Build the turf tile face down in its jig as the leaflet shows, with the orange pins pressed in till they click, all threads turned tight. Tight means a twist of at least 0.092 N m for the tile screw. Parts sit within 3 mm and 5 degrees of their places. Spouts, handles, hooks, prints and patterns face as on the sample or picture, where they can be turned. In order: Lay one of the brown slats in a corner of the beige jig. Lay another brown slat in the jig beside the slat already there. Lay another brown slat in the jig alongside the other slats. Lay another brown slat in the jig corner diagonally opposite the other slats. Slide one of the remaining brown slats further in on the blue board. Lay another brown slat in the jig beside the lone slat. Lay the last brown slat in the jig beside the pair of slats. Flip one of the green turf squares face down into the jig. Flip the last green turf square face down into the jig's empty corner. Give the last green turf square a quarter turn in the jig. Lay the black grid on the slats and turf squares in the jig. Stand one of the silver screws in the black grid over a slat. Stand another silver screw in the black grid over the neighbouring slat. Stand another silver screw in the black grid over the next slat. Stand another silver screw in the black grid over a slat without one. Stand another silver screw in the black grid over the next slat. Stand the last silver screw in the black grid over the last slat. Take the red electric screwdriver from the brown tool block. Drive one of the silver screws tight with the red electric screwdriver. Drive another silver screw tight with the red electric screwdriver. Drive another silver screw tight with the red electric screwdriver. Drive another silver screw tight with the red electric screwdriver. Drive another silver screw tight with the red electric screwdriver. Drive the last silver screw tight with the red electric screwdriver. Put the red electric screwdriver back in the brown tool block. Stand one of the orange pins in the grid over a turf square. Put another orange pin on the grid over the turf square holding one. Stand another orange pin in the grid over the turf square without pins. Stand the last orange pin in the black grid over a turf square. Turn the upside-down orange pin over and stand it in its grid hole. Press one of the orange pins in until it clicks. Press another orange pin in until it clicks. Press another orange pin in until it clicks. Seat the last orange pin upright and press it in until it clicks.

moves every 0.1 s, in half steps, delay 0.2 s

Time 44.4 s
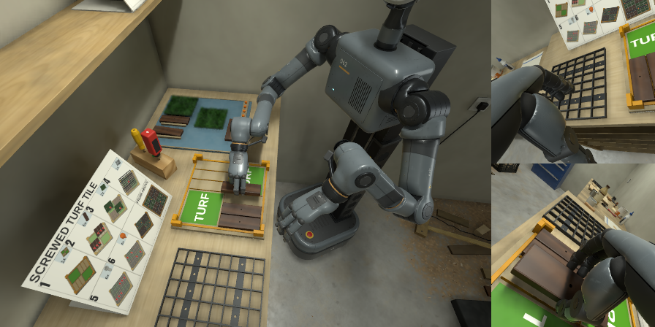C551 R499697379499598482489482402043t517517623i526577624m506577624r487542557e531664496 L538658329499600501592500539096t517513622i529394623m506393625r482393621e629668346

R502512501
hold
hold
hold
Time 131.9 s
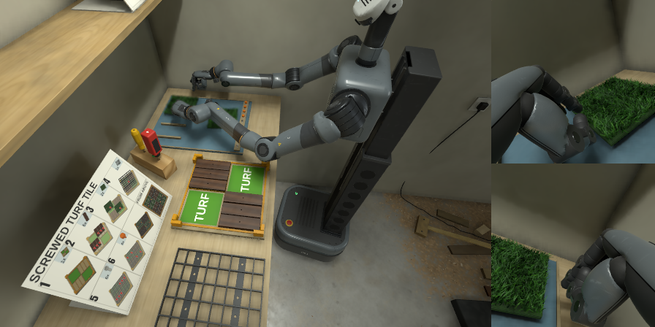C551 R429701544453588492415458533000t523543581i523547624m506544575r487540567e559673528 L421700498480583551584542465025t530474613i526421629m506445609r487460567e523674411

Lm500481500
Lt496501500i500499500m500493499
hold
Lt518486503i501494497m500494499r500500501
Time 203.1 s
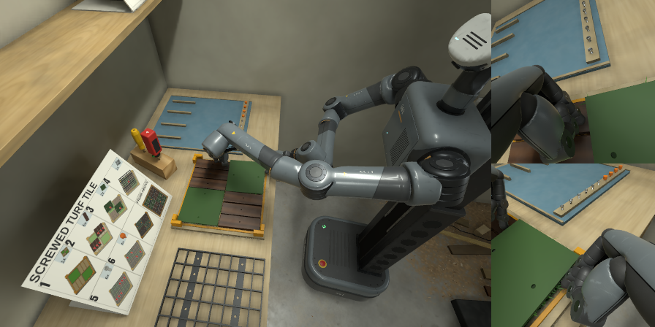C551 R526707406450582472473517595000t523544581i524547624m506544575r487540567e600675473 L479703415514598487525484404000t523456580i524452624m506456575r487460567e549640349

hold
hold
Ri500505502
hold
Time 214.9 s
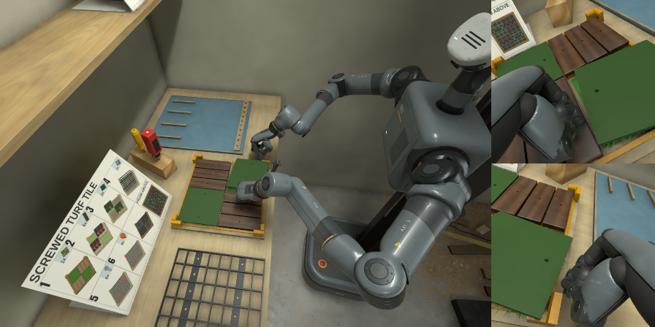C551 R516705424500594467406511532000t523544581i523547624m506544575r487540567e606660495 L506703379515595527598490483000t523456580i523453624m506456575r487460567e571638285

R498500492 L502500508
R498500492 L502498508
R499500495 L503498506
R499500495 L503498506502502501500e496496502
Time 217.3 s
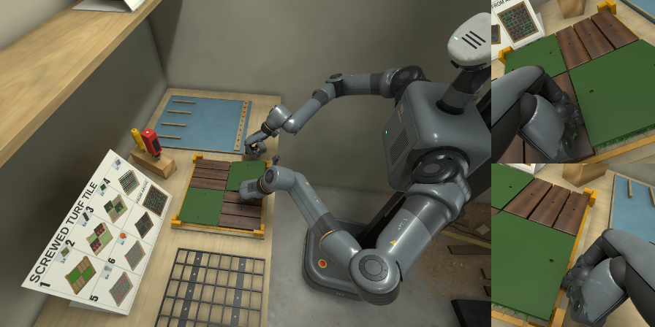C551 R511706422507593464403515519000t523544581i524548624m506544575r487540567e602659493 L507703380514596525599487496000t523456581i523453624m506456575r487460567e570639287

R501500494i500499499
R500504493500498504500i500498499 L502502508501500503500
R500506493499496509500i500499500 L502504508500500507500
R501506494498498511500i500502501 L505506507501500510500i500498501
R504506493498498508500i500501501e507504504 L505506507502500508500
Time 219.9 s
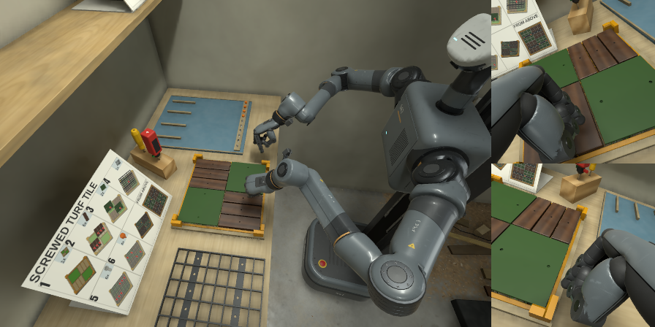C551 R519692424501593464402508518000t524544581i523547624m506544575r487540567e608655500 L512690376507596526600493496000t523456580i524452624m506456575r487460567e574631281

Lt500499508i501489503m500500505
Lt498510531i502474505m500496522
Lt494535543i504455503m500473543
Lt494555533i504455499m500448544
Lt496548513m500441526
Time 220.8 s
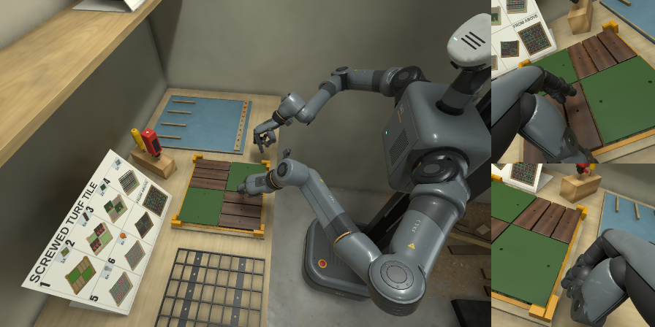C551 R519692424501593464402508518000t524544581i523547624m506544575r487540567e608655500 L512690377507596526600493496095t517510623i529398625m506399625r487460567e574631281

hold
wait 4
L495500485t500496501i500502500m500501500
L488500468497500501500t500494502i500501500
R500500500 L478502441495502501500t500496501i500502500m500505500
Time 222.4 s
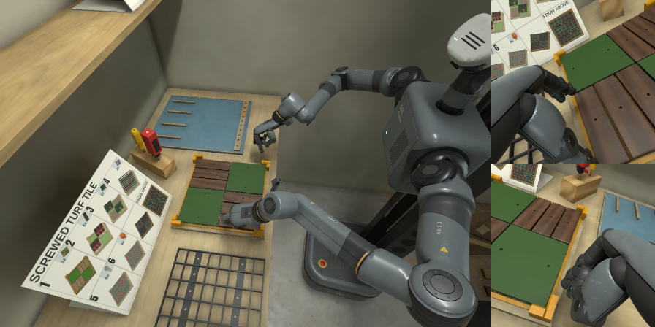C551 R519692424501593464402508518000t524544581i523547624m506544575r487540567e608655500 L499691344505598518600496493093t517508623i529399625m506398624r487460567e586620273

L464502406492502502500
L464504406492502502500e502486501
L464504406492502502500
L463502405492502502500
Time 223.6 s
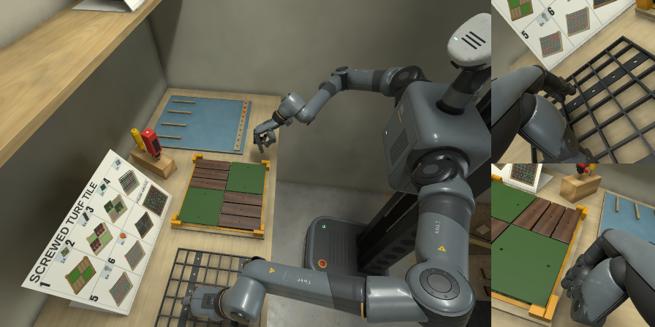C551 R519692424501593464402508518000t524544581i523547624m506544575r487540567e608655500 L476700284501600502599500488093t517508623i529399625m506398624r487460567e584622274

hold
L502500501
hold
hold
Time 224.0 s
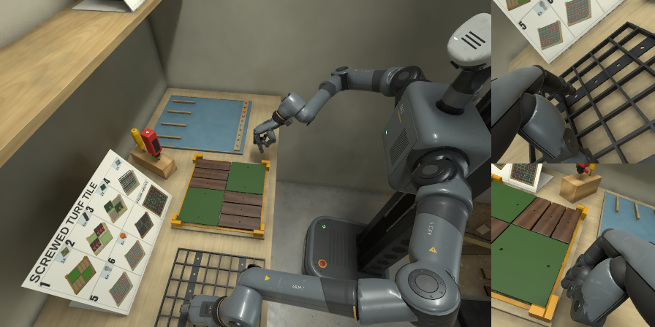C551 R519692424501593464402508518000t524544581i523547624m506544575r487540567e608655500 L475705282500600501599500488093t517508623i529399625m506398624r487460567e583625275

hold
L500510500
L500522500
L500532500
L500530500
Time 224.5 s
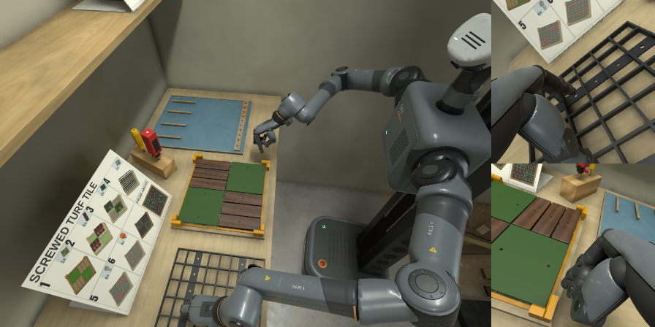C551 R519692424501593464402508518000t524544581i523547624m506544575r487540567e608655500 L475705282500600500599500488093t517508623i529399625m506398624r487460567e583625275

L500524500
L502518501
L502510501
L500504500
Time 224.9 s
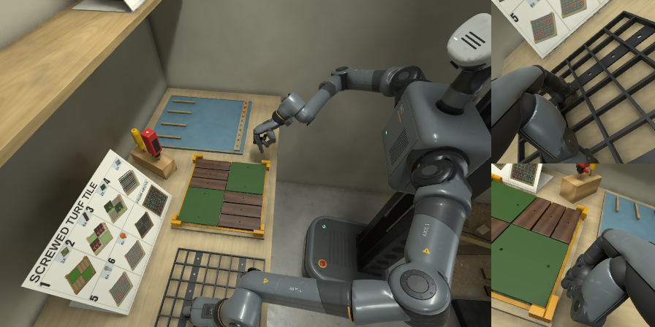C551 R519692424501593464402508518000t524544581i523547624m506544575r487540567e608655500 L475712282500600500599500488093t517508623i529399625m506398624r487460567e582628276

hold
hold
Lt500495501i500501500m500503500
Lt500489501i499507500m500509500
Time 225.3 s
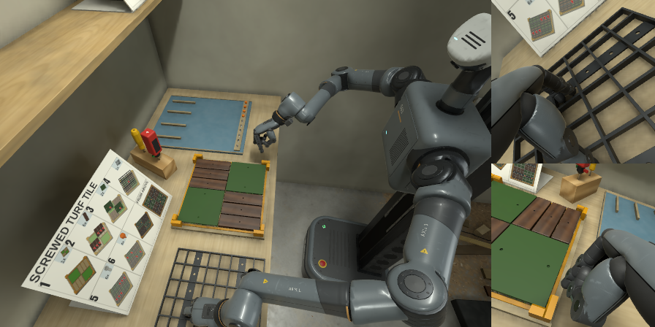C551 R519692424501593464402508518000t524544581i523547624m506544575r487540567e608655500 L475713282500600500599500488093t517508623i529399625m506398624r487460567e581629276

Lt500486500i499510499m500512500
Lt500489500m500512500
Lt500501500i500498499m500501500
Lt501479501i500505502m500509500r500500498
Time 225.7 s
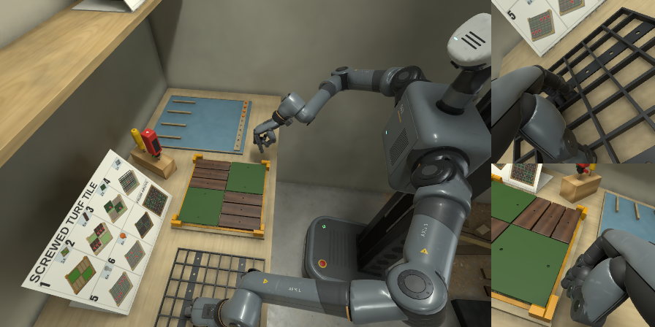C551 R519692424501593464402508518000t524544581i523547624m506544575r487540567e608655500 L475713282500600500599500488077t517499624i528406625m506406624r487460567e581629276

Lt502456495i499517502m500519498r500500497
Lt504441486i498527501m500529495
Li498527500m500530494r500500497
Lt505444485i498529499m500532494r500500497
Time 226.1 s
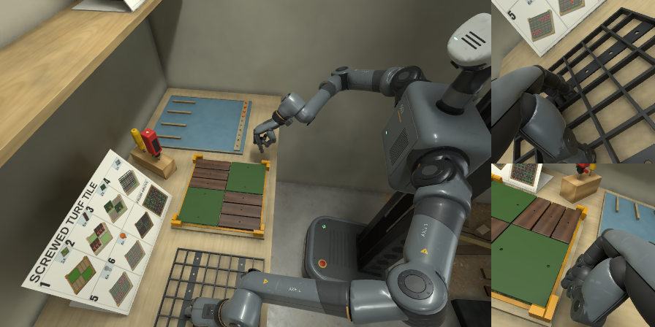C551 R519692424501593464402508518000t524544581i523547624m506544575r487540567e608655500 L475713282500600500599500488074t517496624i528406625m506406625r487460565e581629276

Li498529499
Lr500500497
hold
L500498500
L500488500t507444485r500499497
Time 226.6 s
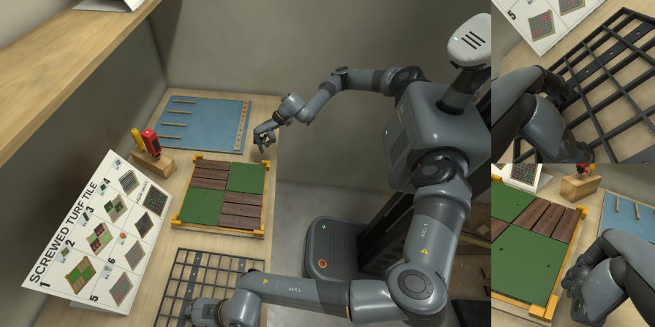C551 R519692424501593464402508518000t524544581i523547624m506544575r487540567e608655500 L475713282500600500599500488073t516495624i528407626m506406624r487459561e581629276

L500474500
L502452501
L501432505
L503424527r500499499
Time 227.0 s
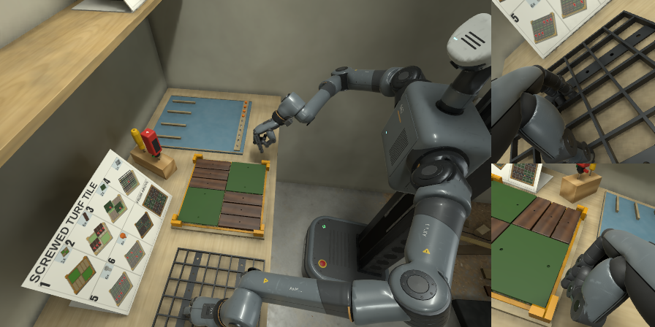C551 R518692424501593464402508518000t524544581i523547624m506544575r487540567e608655500 L475710282500600500599500488073t516495624i528406626m506406624r487459558e582628275

L504432553
L504458581
L505480600e493490505
Re498492503 L504494609
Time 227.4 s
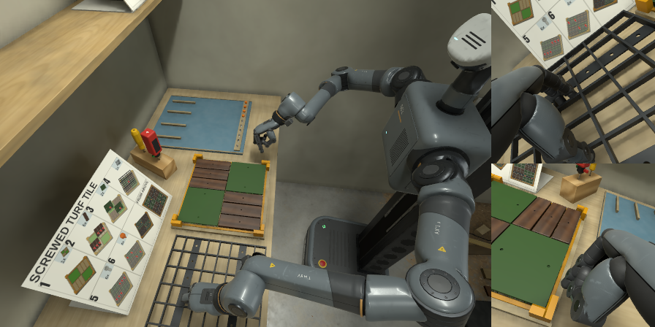C551 R519692424501593464402508518000t524544581i523547624m506544575r487540567e608655500 L475695289500600500599500488073t516495624i528406626m506406624r486458557e585621274

L504494609
L507494608
L507494608
L506494610
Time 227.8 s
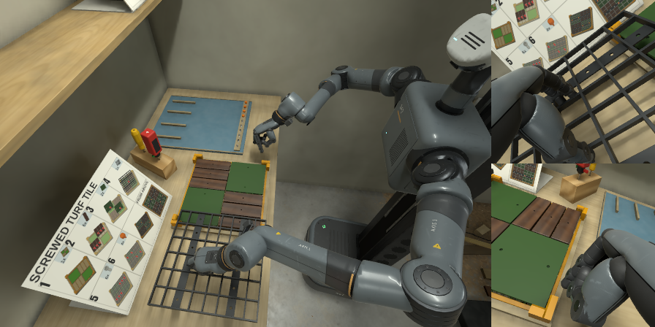C551 R518692424501593464402508518000t524544581i523547624m506544575r487540567e608654501 L476694313500600500599500488073t516496624i528406626m506406624r486458557e583621275

L504494609
L505494607502500501500t508444484
L505496607
L507494608
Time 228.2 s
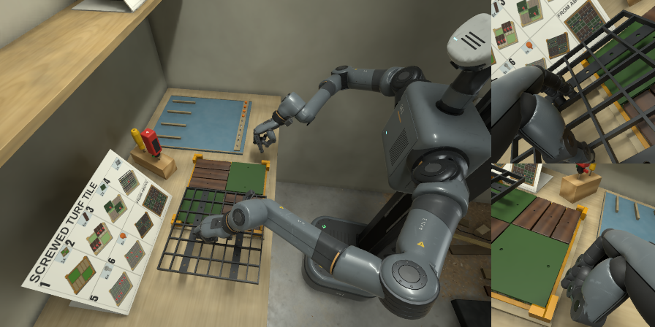C551 R519692424501593464402508518000t524544581i523547624m506544575r487540567e608654501 L478692333500600500599500488073t516496624i528406626m506406624r486458557e576626279

L507494608e455524546
L505494607e454520552
L506494605t505446485i498527499m500531494e453520558
L505496595500498500500t504452490i498524500m500527496e462520554
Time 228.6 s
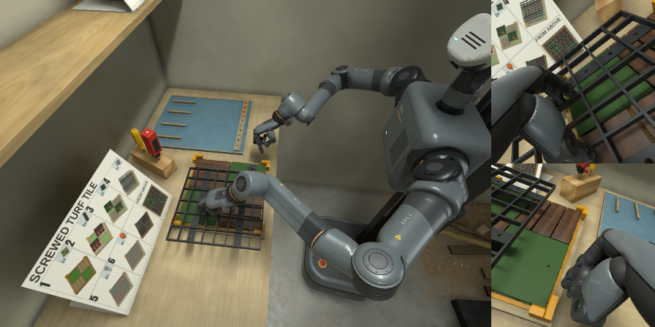C551 R519692424501593464402508518000t524544581i523547624m506544575r487540567e608654501 L479691359500600500599500488073t518496624i528406626m506406625r486458557e567632288

L503496578t503457492i498521500m500525496e470518547
L503502550t503461494i498518500m500522497e481510533
L503510523t502464495i499517500m500521497
L500506507t502466496i499516501m500520498
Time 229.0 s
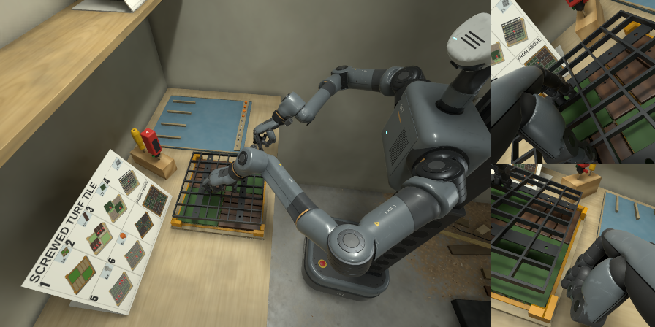C551 R518692424501593464402508518000t524544581i523547624m506544575r487540567e608654501 L480691379500600500599500489073t518496624i528406626m506406625r486458557e559636299

L502502501t503455491i498522500m500526496
Lt504445486i498527500m500530495
Lt504444485i498528499m500531494
L502500501t505442483i498531498m500534493
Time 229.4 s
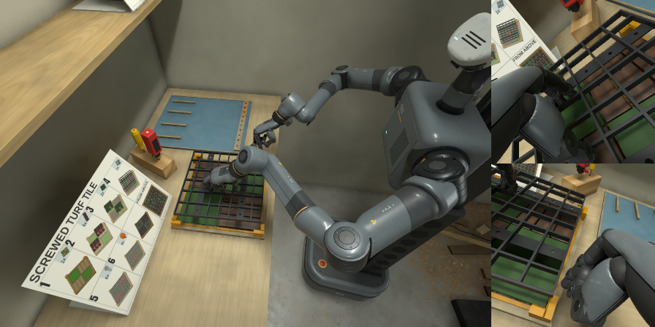C551 R519692424501593464402508518000t524544581i523547624m506544575r487540567e608654501 L480692380500600500599500489073t518496624i528406625m506406625r486458557e558637302

L500512500503502499500
L500526500503504499500
L499534497503504499500
L499532497t505445484i498528498m500532493
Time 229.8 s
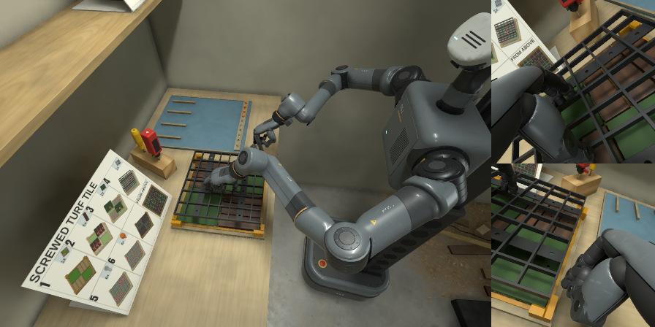C551 R519692424501593464402508518000t524544581i523547624m506544575r487540567e608654501 L480694380500600501599500488073t517496624i528407625m506407625r486458557e558637301

L501524498502502501500t504451488i498524499m500528495
L503518499t504459493i499520500m500524497
L501514498t503466496i499515501m500520498
L500512500t503471497i499513500m500518498
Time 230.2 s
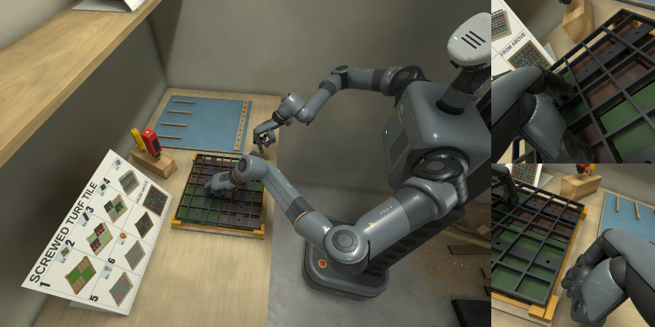C551 R518692424501593464402508518000t524544581i523547624m506544575r487540567e608654501 L480701380500600502599500486073t517496624i528407625m506407624r486458557e559641301

L500512500t502474498i499511501m500516499
L500510500t502469497i499514500m500519498
Lt503453491i498523500m500527496
L502500501t505442484i498529498m500532493
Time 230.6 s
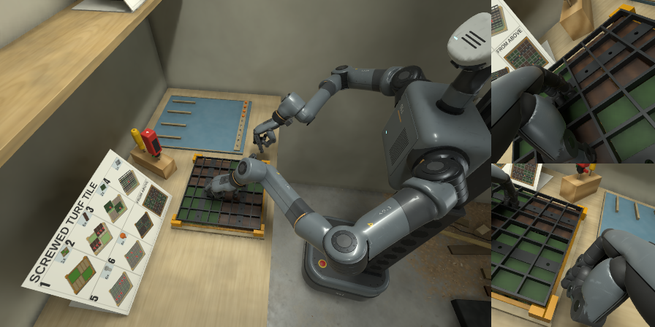C551 R518692424501593464402508518000t524544581i523547624m506544575r487540567e608654501 L480704380500600502599500486074t518497624i528406625m506407625r486458557e559642302

Lt505441483m500532493
Lt505441482i498530498m500533493
Lt503453491i498523500m500525496
Lt501484500i499508501m500509500
L500500500t500501500i500499500m500499500
Lt500502500i500499500m500499500
Lt500501500i500498500m500498500
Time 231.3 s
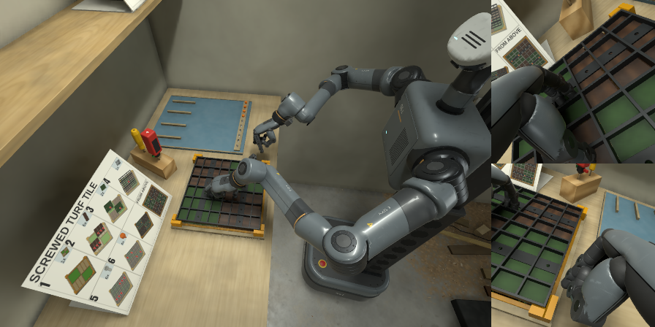C551 R519692424501593464402508518000t524544581i523547624m506544575r487540567e608654501 L480704380500600502599500486074t517497624i528407625m506407624r486458557e559643302

Lt500501500i500498500m500498500
Lt500505500i501495500m500495500r500501502
Lt500512499i501493500m500489500r500501505
Lt500509499i501494499m500492500r500501505
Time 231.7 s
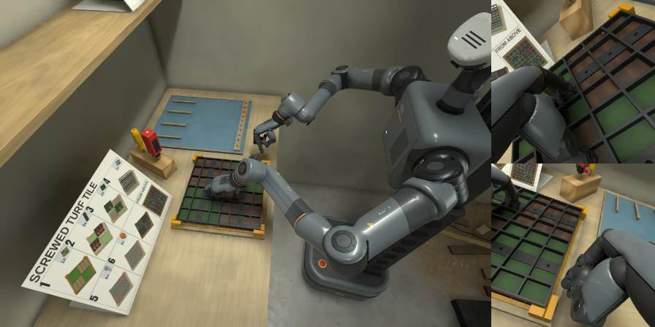C551 R519692424501593464402508518000t524544581i523547624m506544575r487540567e608654501 L480704380500600502599501486080t517501624i528404625m506404624r486458557e559643302

Lt500504500i500498500m500496500r500501506
Li500501500m500501500r500501505
Lm500502500r500501504
L500498500t500498500r500500503
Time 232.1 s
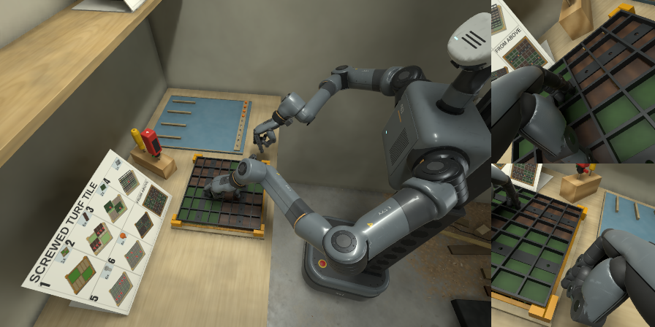C551 R519692424501593464402508518000t524544581i523547624m506544575r487540567e608654501 L480704380500600502599501486096t517510623i529397624m506396625r487459563e559643302

L500490500
L500478500r500500501
L502458501
L502442501e498472492
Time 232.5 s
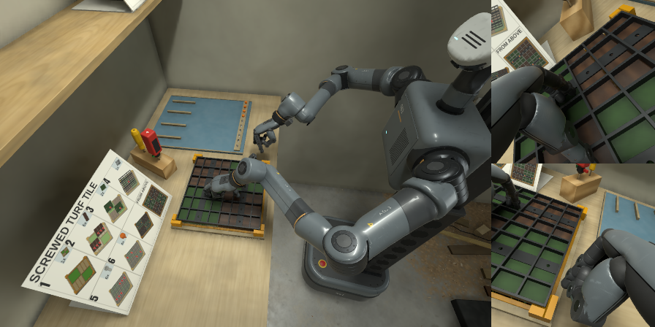C551 R519692424501593464402508518000t524544581i523547624m506544575r487540567e608654501 L480703380500600502599501486094t517509623i529399625m506397625r487460567e559642302

L500444500e498468492
L500458500
L500476500
hold
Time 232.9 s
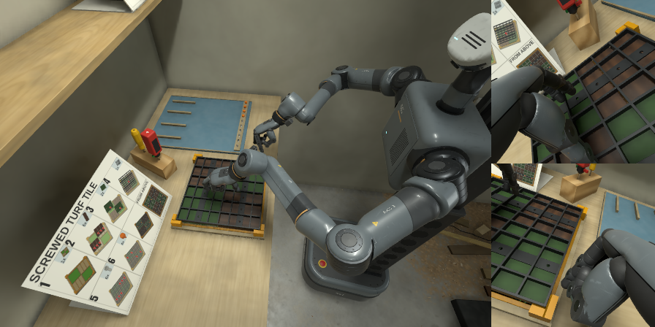C551 R519692424501593464402508518000t524544581i523547624m506544575r487540567e608654501 L480692380500600503599501486094t517508623i529399625m506397625r487460567e558637300

hold
hold
R500496500 L502496501
R500488500e500490500 L502488501e500488500
R500474500e500476500 L500474500e500474500
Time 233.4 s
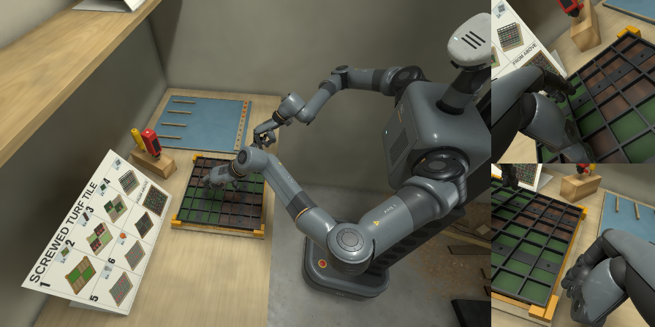C551 R519692424501593464402508518000t524544581i523547624m506544575r487540567e608654501 L480690380500600502599500486094t517508623i529399625m506397625r487460567e558636300

R503462499e500464500 L500462500e500464500
R503454499e500458500 L501452498e500458500
R500448500e498454499 L501446498e500454500
R500450500e498454499 L500450500e500452500
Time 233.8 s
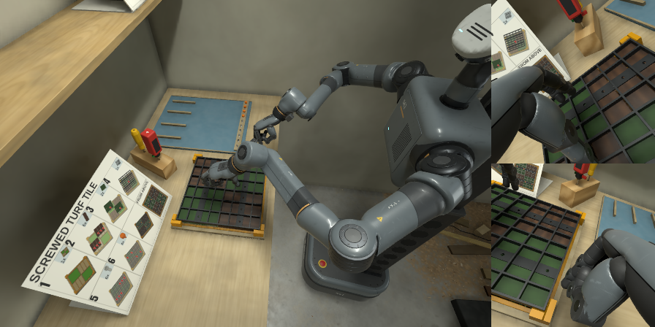C551 R519687424501593464402508518000t524544581i523547624m506544575r487540567e608649501 L480685380500600502599501486094t517508623i529399625m506397625r487460567e558631300

R500456500e500456500 L500458500e499456502
R500456500e500456500 L500456500e500456500
R500458500e500456500 L500456500e500456500
R502458501e500456500 L500458500e500456500
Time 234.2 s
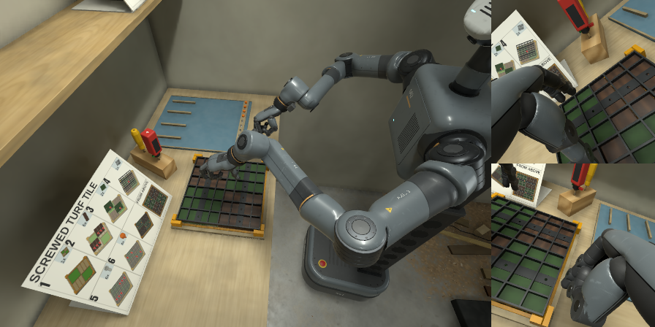C551 R518675424501593464402508518000t524544581i523547624m506544575r487540567e608639501 L480673380500600502599500486094t517508623i529399625m506397625r487460567e558621300

R502458501e500458500 L500458500e500458500
R500458500e500460500 L500458500e500460500
R501460498e500460500 L502460501e500460500
R500462500e500460500 L502462501e500460500
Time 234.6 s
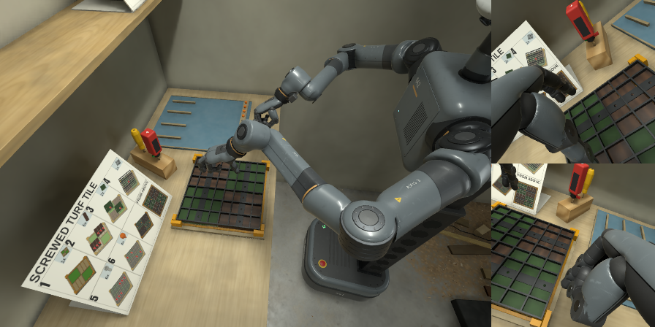C551 R519666424501593464402508518000t524544581i523547624m506544575r487540567e608630501 L480663380500600502599501486094t517508623i529399625m506397625r487460567e558611300

R500460500e500460500 L500460500e500460500
R500462500e500460500 L500462500e500462500
R500470500e501464498 L500470500e500464500
R500484500e503476499 L500484500e500476500
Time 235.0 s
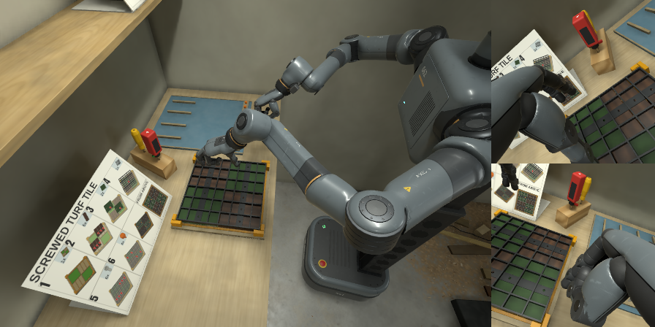C551 R518657424501593464402508518000t524544581i523547624m506544575r487540567e608621501 L480655380500600502599501486094t517508623i529399625m506397625r487460567e558603300

hold
hold
hold
hold
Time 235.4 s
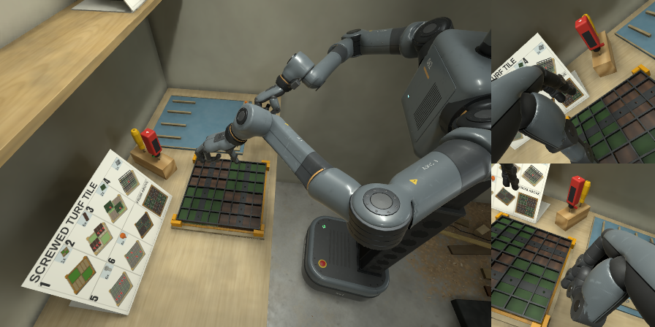C551 R519654424501593464402508518000t524544581i523547624m506544575r487540567e608616501 L480652380500600502599501486094t517508623i529399625m506397625r487460567e558597300

hold
B503500498
B514500490
B529499479
